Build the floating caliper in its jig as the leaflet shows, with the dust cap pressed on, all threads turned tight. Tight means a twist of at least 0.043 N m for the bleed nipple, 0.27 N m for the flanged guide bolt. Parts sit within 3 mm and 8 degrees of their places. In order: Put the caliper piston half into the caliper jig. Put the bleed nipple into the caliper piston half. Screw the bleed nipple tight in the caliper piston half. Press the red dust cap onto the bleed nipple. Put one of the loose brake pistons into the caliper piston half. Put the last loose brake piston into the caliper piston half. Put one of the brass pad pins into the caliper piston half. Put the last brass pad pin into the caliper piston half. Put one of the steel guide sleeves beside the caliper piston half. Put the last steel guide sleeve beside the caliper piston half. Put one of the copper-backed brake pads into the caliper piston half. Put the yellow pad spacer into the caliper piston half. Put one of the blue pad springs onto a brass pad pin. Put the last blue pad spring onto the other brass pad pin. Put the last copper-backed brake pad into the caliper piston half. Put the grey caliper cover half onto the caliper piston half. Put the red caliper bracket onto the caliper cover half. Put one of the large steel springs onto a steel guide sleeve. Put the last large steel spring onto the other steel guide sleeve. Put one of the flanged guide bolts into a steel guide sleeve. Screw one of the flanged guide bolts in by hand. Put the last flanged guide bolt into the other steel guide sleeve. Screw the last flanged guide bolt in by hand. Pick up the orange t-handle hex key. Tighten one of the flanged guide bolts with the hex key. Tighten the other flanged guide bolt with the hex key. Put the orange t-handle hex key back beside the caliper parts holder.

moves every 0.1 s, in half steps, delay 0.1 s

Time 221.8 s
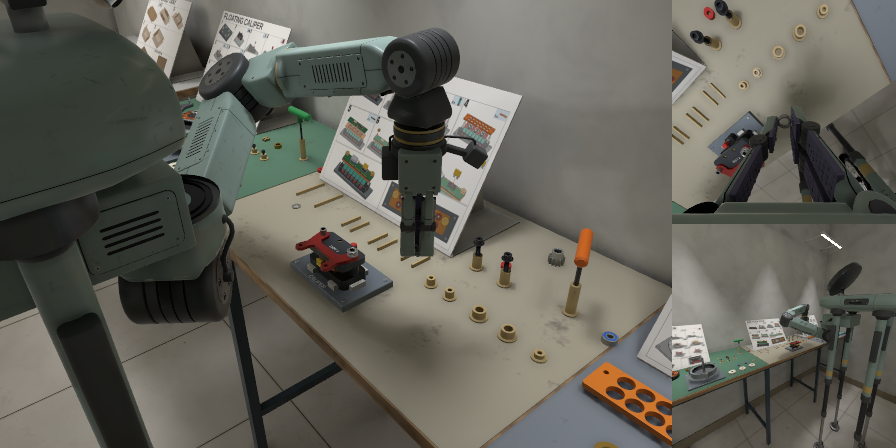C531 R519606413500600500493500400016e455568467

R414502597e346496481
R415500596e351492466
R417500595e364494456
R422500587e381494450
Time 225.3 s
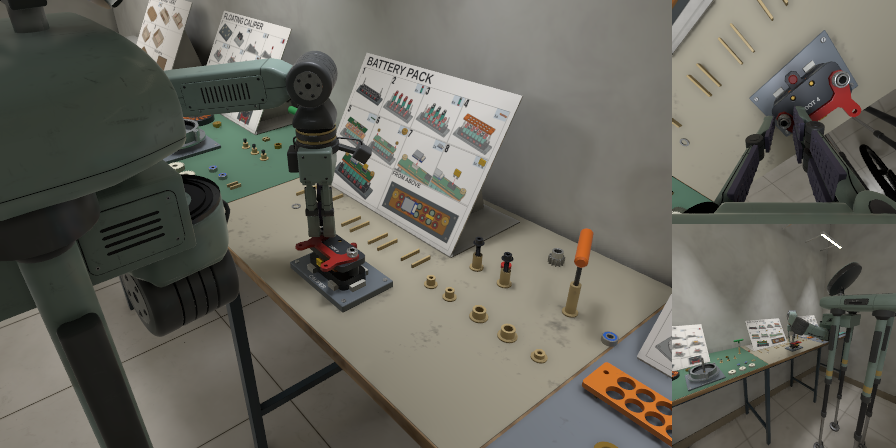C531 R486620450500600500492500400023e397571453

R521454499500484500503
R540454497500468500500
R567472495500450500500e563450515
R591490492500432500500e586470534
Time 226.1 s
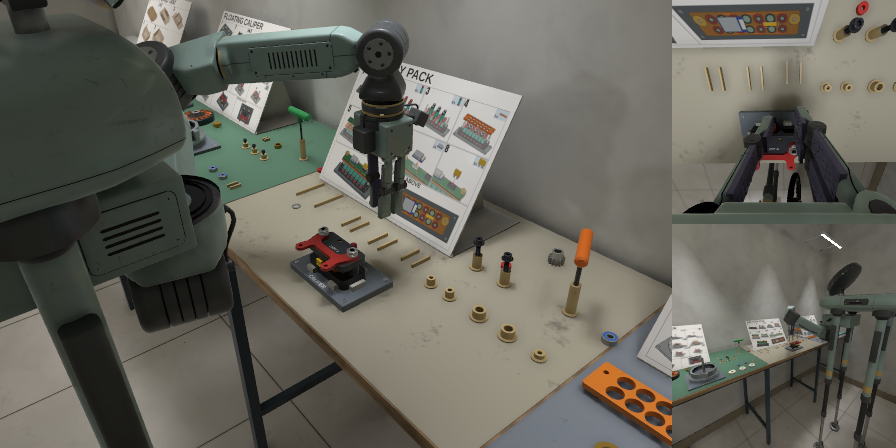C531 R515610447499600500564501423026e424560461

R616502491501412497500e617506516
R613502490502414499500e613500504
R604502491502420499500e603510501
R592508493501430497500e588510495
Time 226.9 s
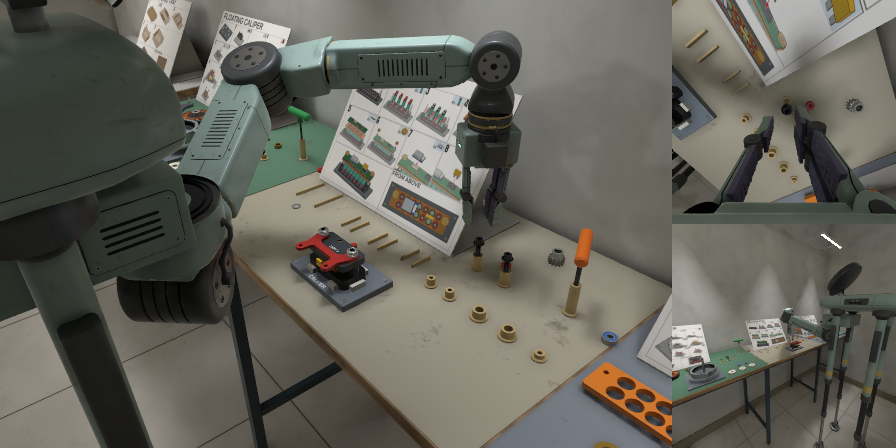C531 R552616444499600500600501509026e464563464

R500516500
hold
hold
R499514503499500498500
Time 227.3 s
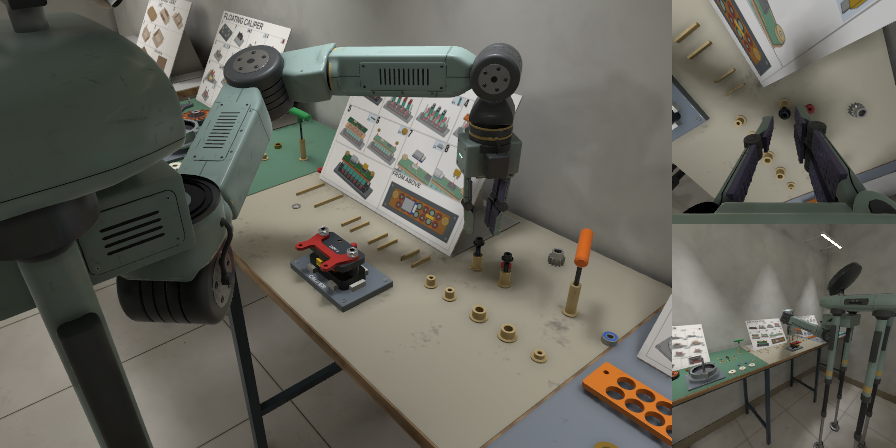C531 R552619444500600500599500510026e465564464

R499528503
R499532503
R500524500
R500514500
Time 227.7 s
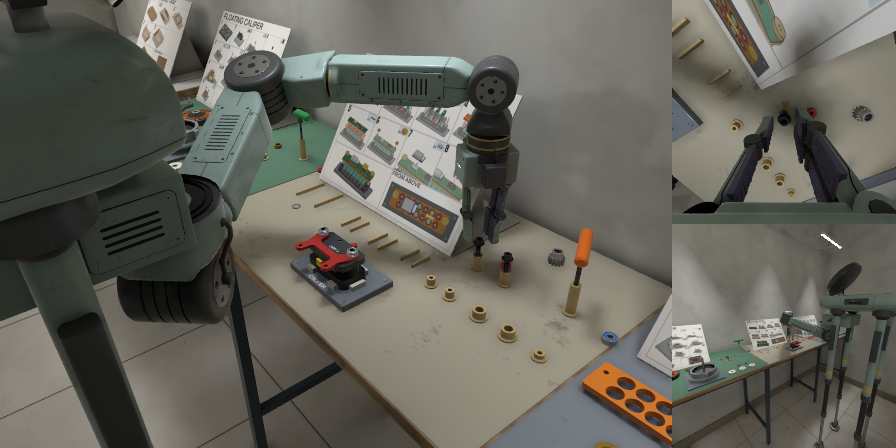C531 R552625444500600500599500510026e464567465

hold
hold
R500500500500500500473
hold
hold
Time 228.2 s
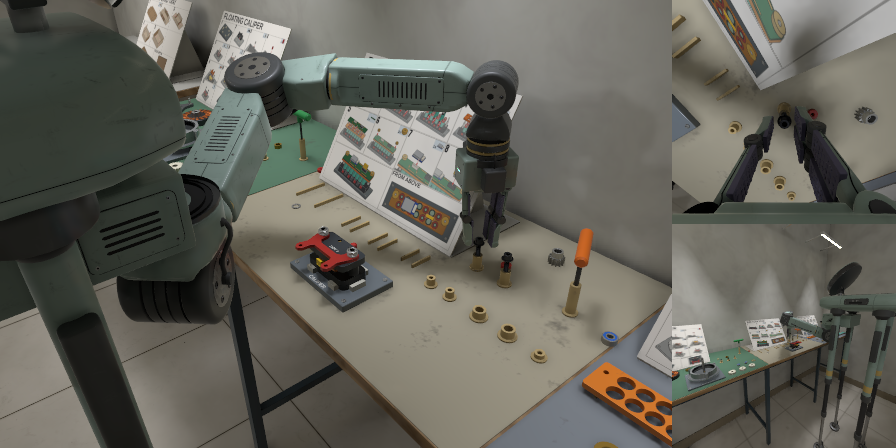C531 R552626444500600500599500510024e464567466

hold
hold
hold
hold
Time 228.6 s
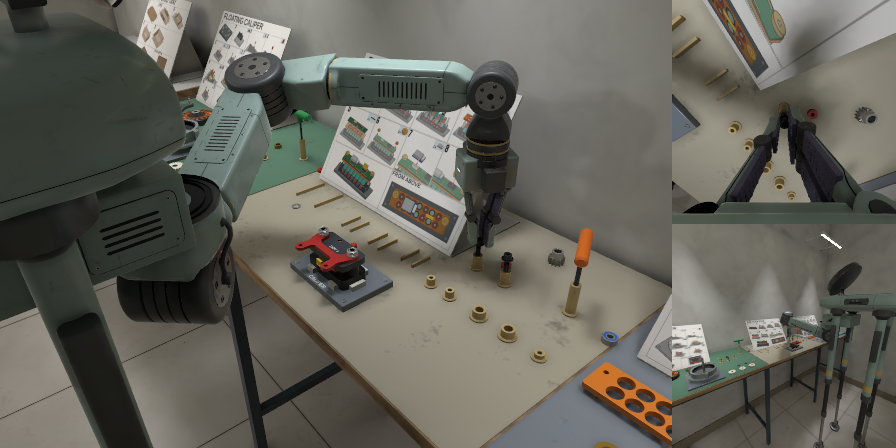C531 R552626444500600500599500510009e464567466

hold
hold
hold
R500482500
R498460501
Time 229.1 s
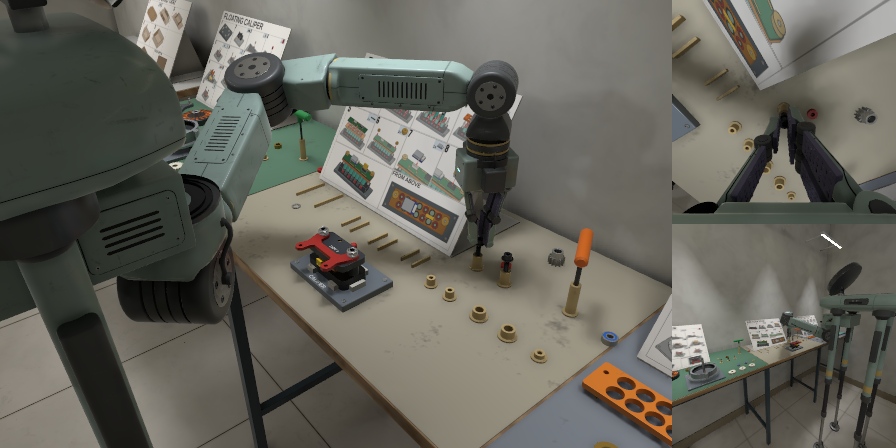C531 R552626444500600500599500510009e464567466

R496432500500498500500
R489412497500496500500
R471400494500492500500e480462486
R450404491500484500500e468484498
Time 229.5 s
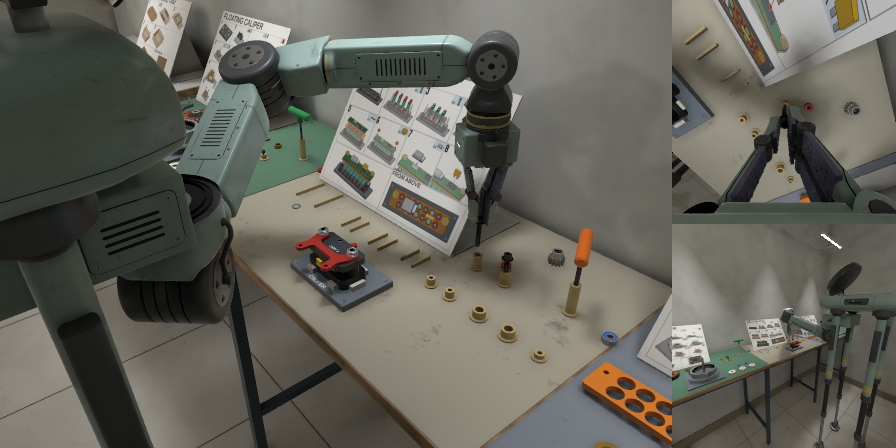C531 R551612444501600500599499512009e463561463

R423428486498476501500e444490504
R403452482499468503500e417482499
R389476479499464503500
R386492478499464503500
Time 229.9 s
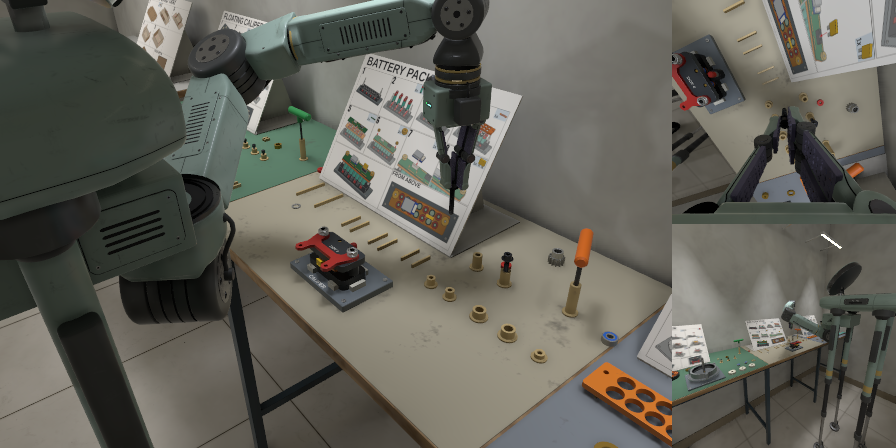C531 R536596441501600500596499528009e450557463

R384500479498464501500
R390502480498464501500
R400506481498466504500e402506477
R414510482498472504500e424524487
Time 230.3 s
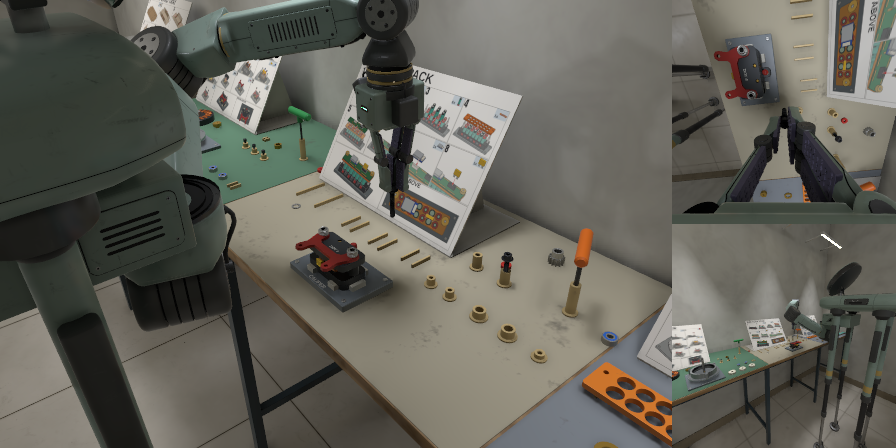C531 R512595437502600501585498552009e426555459

R439528488498480501500e444534496
R458544493498486501500e460530499
R479546496
R493534497
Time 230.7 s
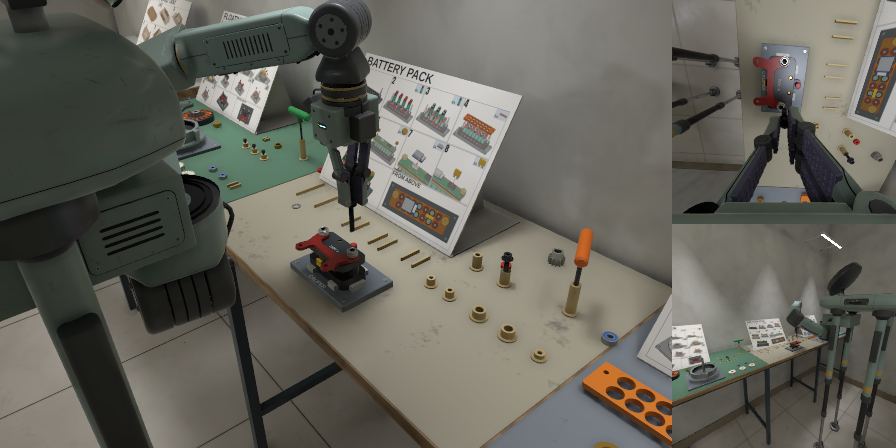C531 R498600434501600500576500565009e413560457

R499516498
R500504500
hold
hold
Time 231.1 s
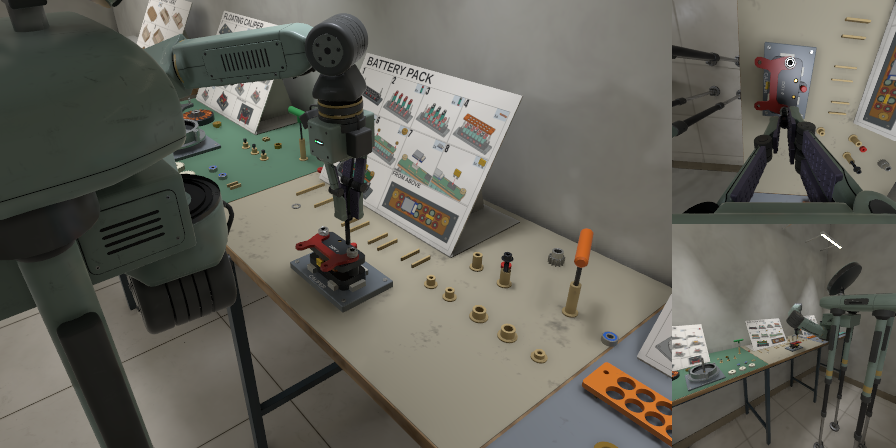C531 R497605434500600500575500566009e411562458

hold
R501500497
R504502495
R504502495503500501500
R504502495
R504500495
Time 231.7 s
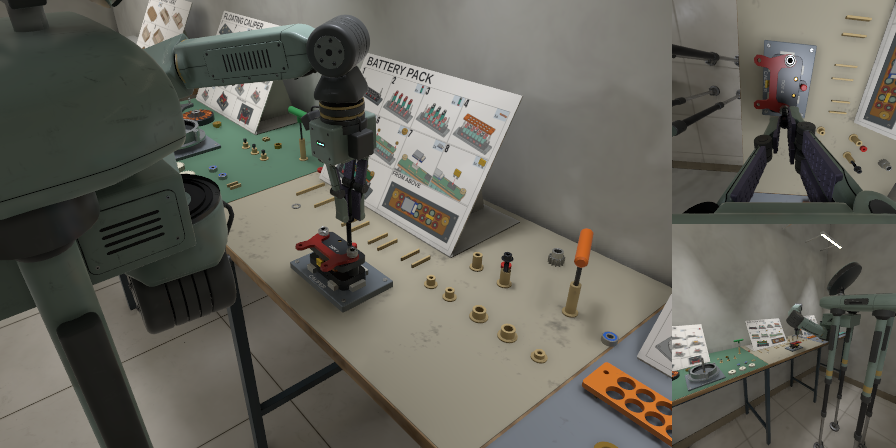C531 R497605433500600500575500566009e412561458

R504502495
R503504498
R502506499
R500508500
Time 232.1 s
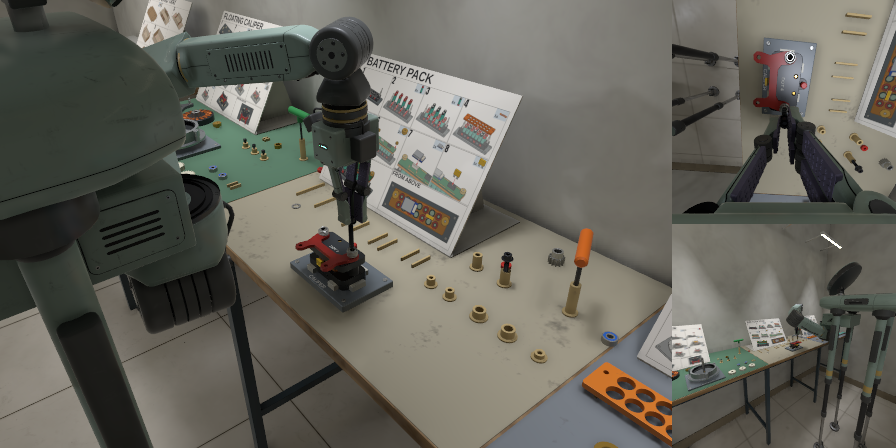C531 R498606432500600501575500566009e413561458

R500510500
R500512500
R500512500
R500510500
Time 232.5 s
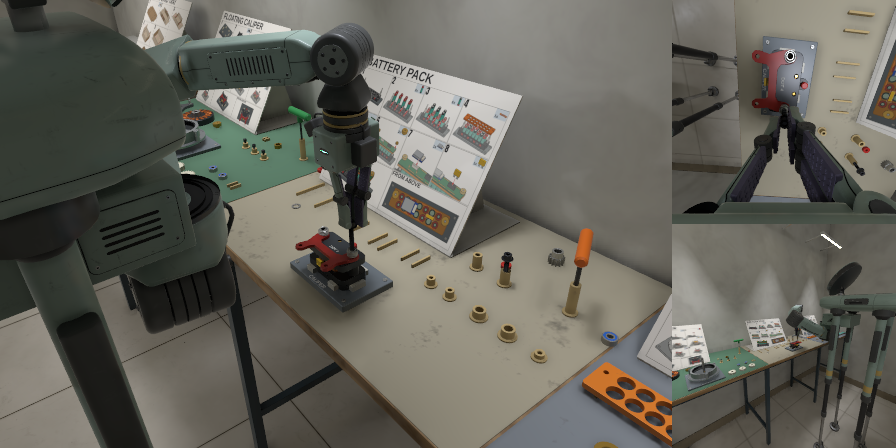C531 R498608432500600501575500566009e413561458

R500510500
R500512500
R500512500
R500510500
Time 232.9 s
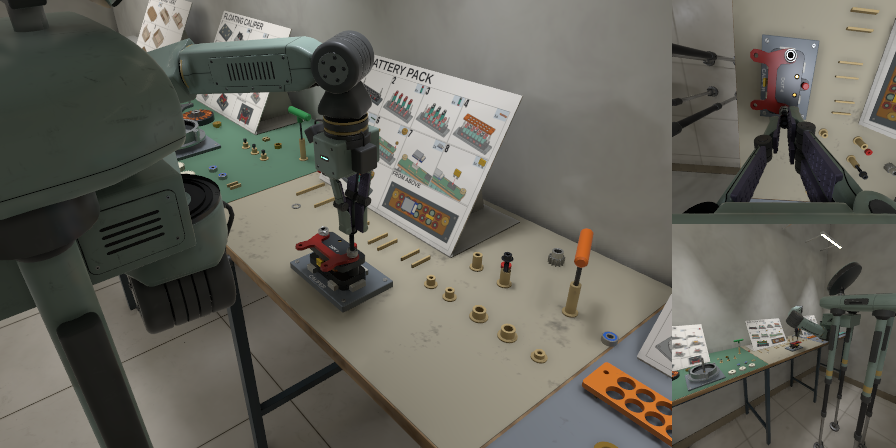C531 R498610432500600501575500566009e413562458

R500510500
R500510500
R500510500
R500512500
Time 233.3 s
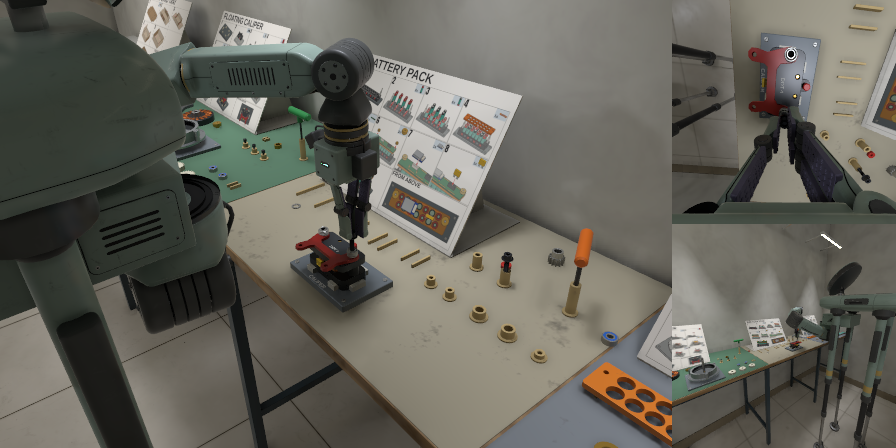C531 R498613432500600501575500566009e413563459

R500512500
R500510500
R500510500
R500510500
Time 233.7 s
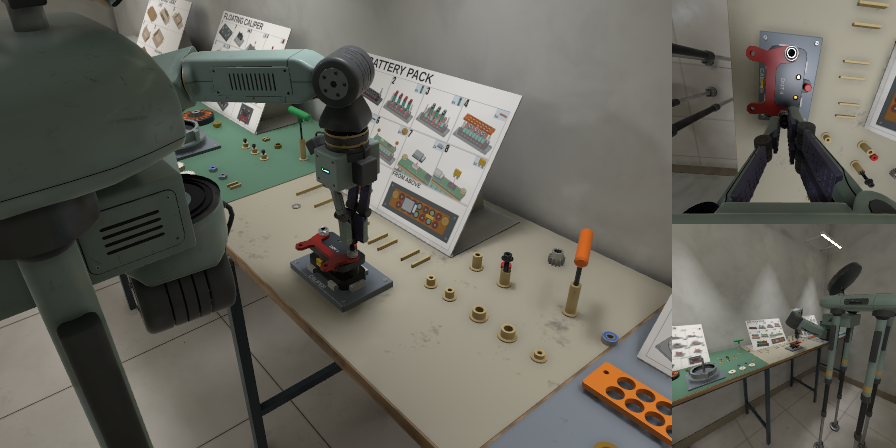C531 R498615432500600501575500566009e413564459

R500510500e500510504
R500512500
R500510500
hold
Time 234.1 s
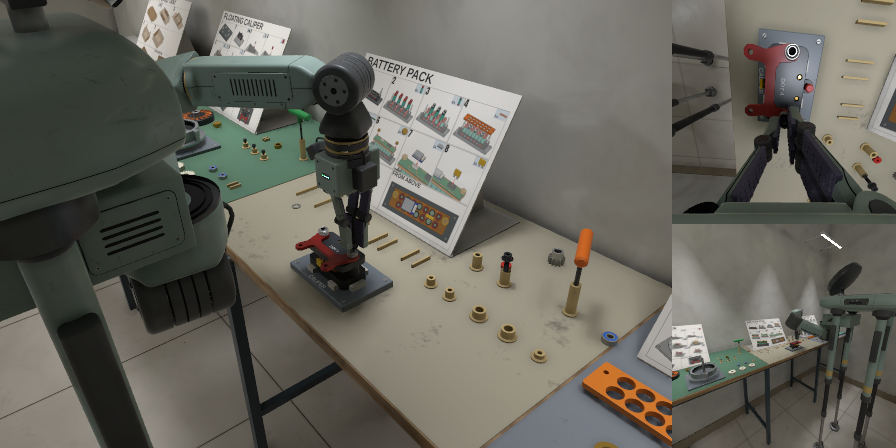C531 R498617432500600501575500566009e413565460

hold
R499506503502548499500
R499506503502598499500
R499506503500618500500e510548520
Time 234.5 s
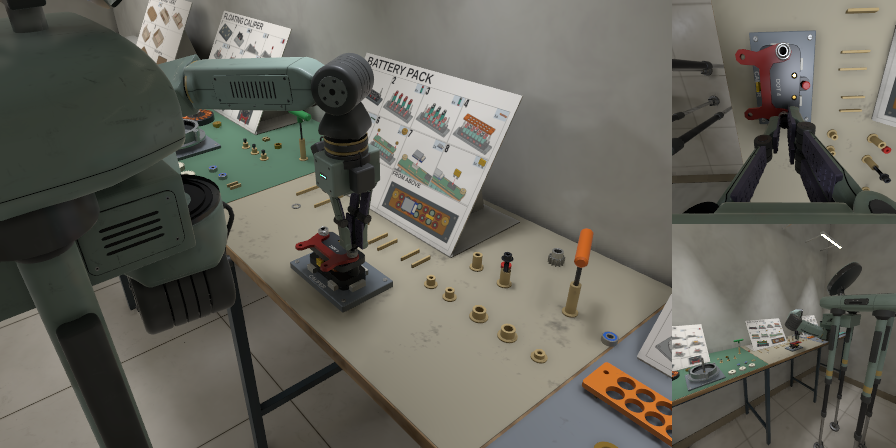C531 R498617432501600501589499546009e413567461

R499506503500612500500e509530511
R499506503500588500500e499510503
R499506503500560500500e498496497
R498506501502544499500
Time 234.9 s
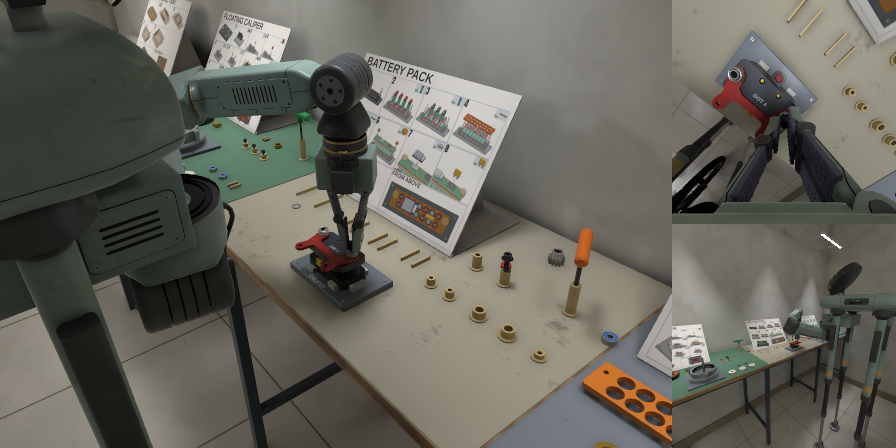C531 R498617433501600500597499478009e414574463

R498506501502540499500
R499506503501540502500e499506503
R499506503501546502500e500490496
R499506503501572502500e494488494
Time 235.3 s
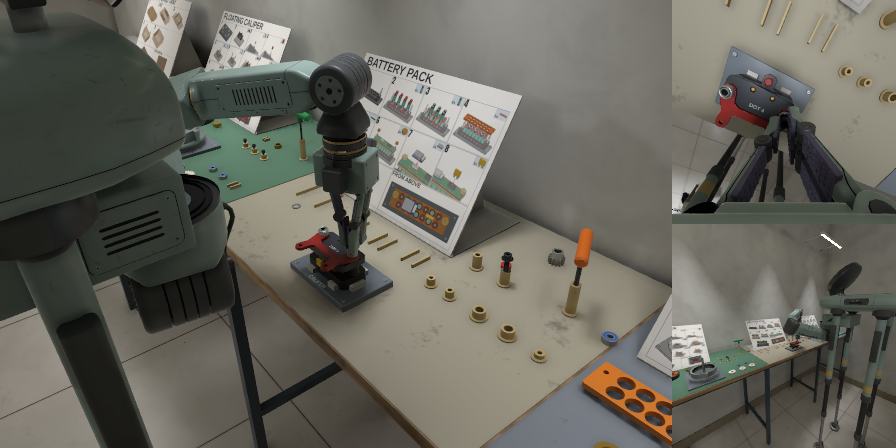C531 R498617433502600500586499449009e414575464

R499506503500600500500e496498498
R499506503500618500500e501506502
R499506503500622500500e500502500
R501506502500618500500e500500500
